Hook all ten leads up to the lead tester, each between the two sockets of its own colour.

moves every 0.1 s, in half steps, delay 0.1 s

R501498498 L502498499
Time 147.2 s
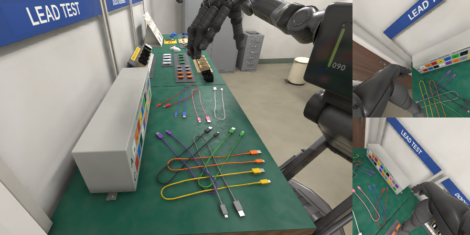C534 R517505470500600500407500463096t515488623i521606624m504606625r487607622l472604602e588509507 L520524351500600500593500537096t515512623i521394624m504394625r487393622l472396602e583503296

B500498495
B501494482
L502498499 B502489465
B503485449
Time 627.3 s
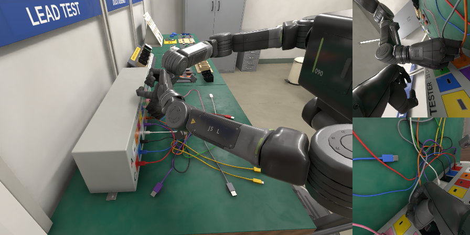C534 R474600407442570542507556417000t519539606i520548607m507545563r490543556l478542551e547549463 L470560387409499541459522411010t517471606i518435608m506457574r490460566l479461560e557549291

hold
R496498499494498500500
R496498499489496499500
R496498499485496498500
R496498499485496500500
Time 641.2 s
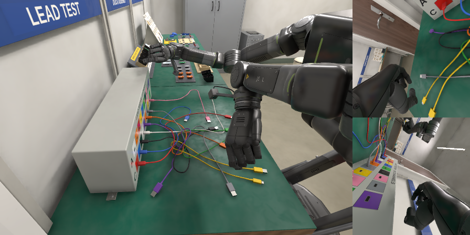C534 R464558438411506455541468415010t517529607i518565608m506544574r490541566l478539559e571575486 L541590330532591475560501580005t518468606i518438608m506457575r490460566l479461560e557522289

L522508497500462500500e497482511
L520506498500464500500e499476511
L520506496499468498500e499480511
L516504497500474500500e500480508
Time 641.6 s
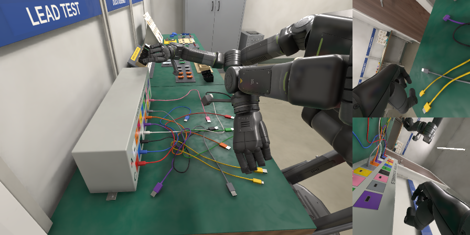C534 R464558438411506455541468415010t517529607i518565608m506544574r490541566l478539559e571575486 L546593330538591486534501594005t518468606i518438608m506457575r490460566l479461560e556518292

L512504498500482500500e501484504
L508500498500490500500e501486504
hold
hold
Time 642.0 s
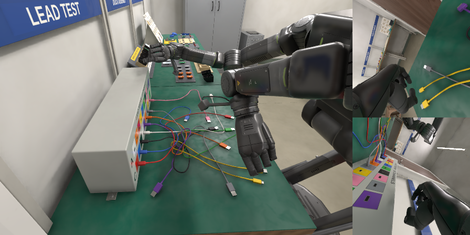C534 R464557438411506455541468415010t517529607i518565608m506544574r490541566l478539559e571575486 L548594330539591491521501598005t518468606i518438608m506457575r490460566l479461560e556515293

hold
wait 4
L501500498
hold
hold
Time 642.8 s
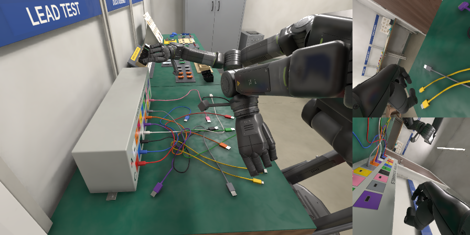C534 R464558438411506455541468415010t517529607i518565608m506544574r490541566l478539559e571575486 L548594330540591491520501598005t518468606i518438608m506457575r490460566l479461560e556514293

hold
L504520499501506498500e495498512
L504542499501514496500e489504524
L502550501499518496500e485510527
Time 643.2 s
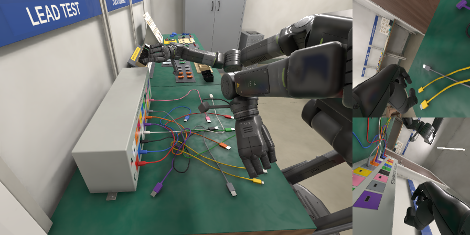C534 R465557438411506455541468415010t517529607i518565608m506544574r490541566l478539559e571575486 L549596330541591490523500597005t518468606i518438608m506457575r490460566l479461560e556514294

L502546501499516496500
L502534499499510498500
L501526498
L501518498
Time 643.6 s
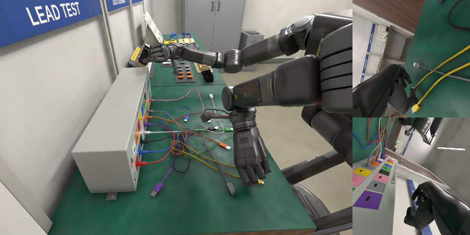C534 R464558438411506455541468415010t517529607i518565608m506544574r490541566l478539559e571575486 L549605330542590486532500595005t518468606i518438608m506457575r490460566l479461560e554518298

L502516499
L502510499
hold
hold
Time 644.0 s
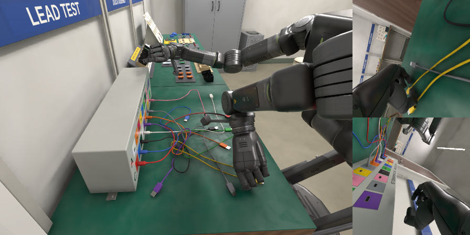C534 R465558438411506455541468415010t517529607i518565608m506544574r490541566l478539559e571575486 L549608330541590486532500595005t518468606i518438608m506457575r490460566l479461560e553520299

L502502499
L502504499
Lt500501500
hold
Lt500501501
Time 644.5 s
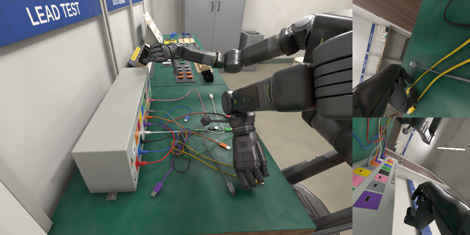C534 R465558438411506455541468415010t517529607i518565608m506544574r490541566l478539559e571575486 L549608330541590486532501595005t518468606i518438607m506457575r490460566l479461560e553520299

hold
Li500500501
L502502499t500496501i500504501
L502500499
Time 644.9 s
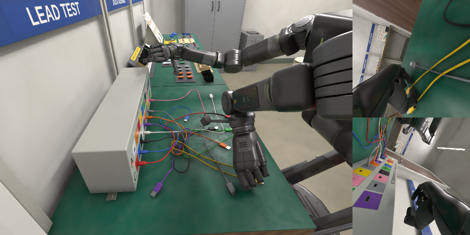C534 R465558438411506455541468415010t517529607i518565608m506544574r490541566l478539559e571575486 L549608330541590486532501595005t517468606i518438607m506457575r490460566l479461560e553520299

Lt500496500i500505500
L504500499i501505500
L506502498i500505500
L508500498t500499500i500504501
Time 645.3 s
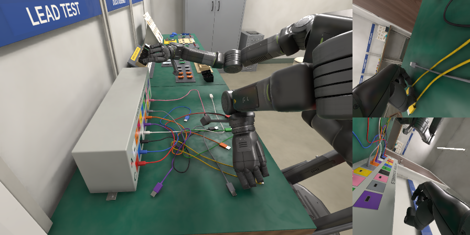C534 R464558438411506455541468415010t517529607i518565608m506544574r490541566l478539559e571575486 L548608330541590486532501595000t517463606i519444607m506457575r490460566l479461560e553520299

L508500498t500498500i500504500
L508500498t500497500
L507502496t500496500i500504500
L507502496t500496500
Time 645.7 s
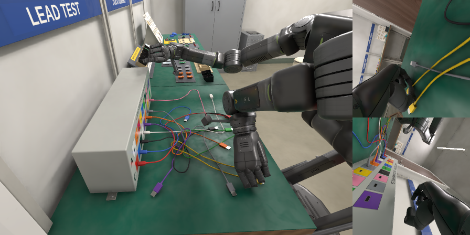C534 R464558438411506455541468415010t517529607i518565608m506544574r490541566l478539559e571575486 L549608330541590486532500595000t517461606i519448607m506457574r490460566l479461560e553520298

Lt501500500i500499501
L508502498t501497498i501503499m500500499l500500499
Lt501494496i501506497m500500497r500500497l501500497
Lt501491495i501507496
